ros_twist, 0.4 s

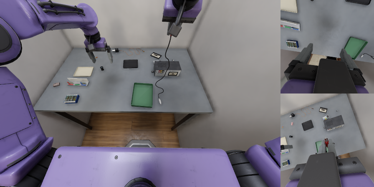R 524 -118 436, 56 -7 -83, -13 -99 0, 10. L 588 233 243, 0 0 -100, 0 -100 0, 94. Camera 119 1 611, 54 1 -84, 1 -100 0

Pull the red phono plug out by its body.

right_twist: {linear: {x: -0.014, y: 0.052, z: 0.201}, angular: {x: -0.05, y: -0.33, z: -0.08}}
right_gripper: {position: 0.000}
left_twist: {linear: {x: 0.000, y: 0.000, z: 0.000}, angular: {x: 0.00, y: 0.00, z: 0.00}}
left_gripper: {position: 0.094}
